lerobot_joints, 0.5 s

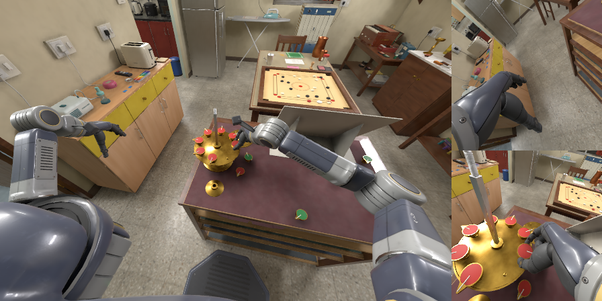R joints 20 70 -81 90 44 -61 77, 549 67 971, -2 46 -89, 100 5 0, 22, tips 15 21 124, 15 70 125, 7 45 63, -10 43 56, -22 41 51. L joints 88 60 -52 84 63 -83 -18, 429 557 983, 0 0 -100, -100 -9 0, 96, tips 15 12 123, 21 -106 124, 4 -106 125, -13 -107 122, -28 -104 102. Torso joints 581. Base. Head 12 49. Camera 109 18 1439, 64 14 -76, 21 -98 0
{"right_j1.pos": 20.4, "right_j2.pos": 70.3, "right_j3.pos": -80.8, "right_j4.pos": 89.8, "right_j5.pos": 44.4, "right_j6.pos": -60.9, "right_j7.pos": 77.3, "right_grip.pos": 22, "right_thumb_x.pos": 15.1, "right_thumb_y.pos": 21.4, "right_thumb_z.pos": 124.3, "right_index_x.pos": 15.2, "right_index_y.pos": 70.4, "right_index_z.pos": 125.3, "right_middle_x.pos": 6.5, "right_middle_y.pos": 45.5, "right_middle_z.pos": 62.6, "right_ring_x.pos": -9.9, "right_ring_y.pos": 43.1, "right_ring_z.pos": 55.6, "right_little_x.pos": -21.9, "right_little_y.pos": 41.5, "right_little_z.pos": 51.0, "left_j1.pos": 88.3, "left_j2.pos": 59.7, "left_j3.pos": -52.2, "left_j4.pos": 83.6, "left_j5.pos": 63.0, "left_j6.pos": -82.8, "left_j7.pos": -18.1, "left_grip.pos": 100, "left_thumb_x.pos": 15.1, "left_thumb_y.pos": 12.0, "left_thumb_z.pos": 123.1, "left_index_x.pos": 21.1, "left_index_y.pos": -105.7, "left_index_z.pos": 124.2, "left_middle_x.pos": 4.0, "left_middle_y.pos": -106.2, "left_middle_z.pos": 125.3, "left_ring_x.pos": -12.5, "left_ring_y.pos": -106.9, "left_ring_z.pos": 121.5, "left_little_x.pos": -28.1, "left_little_y.pos": -104.4, "left_little_z.pos": 102.2, "t1.pos": 581.3, "forward.pos": 0.0, "left.pos": 0.0, "turn_left.pos": 0.0, "pan.pos": 12.1, "tilt.pos": 49.4}

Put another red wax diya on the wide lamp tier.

{"right_j1.pos": 20.3, "right_j2.pos": 68.6, "right_j3.pos": -81.7, "right_j4.pos": 89.4, "right_j5.pos": 42.4, "right_j6.pos": -60.1, "right_j7.pos": 78.1, "right_grip.pos": 25, "right_thumb_x.pos": 14.7, "right_thumb_y.pos": 18.9, "right_thumb_z.pos": 124.3, "right_index_x.pos": 15.0, "right_index_y.pos": 72.7, "right_index_z.pos": 125.4, "right_middle_x.pos": 6.5, "right_middle_y.pos": 45.6, "right_middle_z.pos": 62.6, "right_ring_x.pos": -10.3, "right_ring_y.pos": 42.5, "right_ring_z.pos": 55.7, "right_little_x.pos": -21.3, "right_little_y.pos": 41.1, "right_little_z.pos": 51.0, "left_j1.pos": 88.3, "left_j2.pos": 59.7, "left_j3.pos": -52.2, "left_j4.pos": 83.6, "left_j5.pos": 63.0, "left_j6.pos": -82.8, "left_j7.pos": -18.1, "left_grip.pos": 100, "left_thumb_x.pos": 15.1, "left_thumb_y.pos": 12.0, "left_thumb_z.pos": 123.1, "left_index_x.pos": 21.1, "left_index_y.pos": -105.7, "left_index_z.pos": 124.2, "left_middle_x.pos": 4.0, "left_middle_y.pos": -106.2, "left_middle_z.pos": 125.3, "left_ring_x.pos": -12.5, "left_ring_y.pos": -106.9, "left_ring_z.pos": 121.5, "left_little_x.pos": -28.1, "left_little_y.pos": -104.4, "left_little_z.pos": 102.2, "t1.pos": 581.3, "forward.pos": 0.0, "left.pos": 0.0, "turn_left.pos": 0.0, "pan.pos": 12.1, "tilt.pos": 49.4}
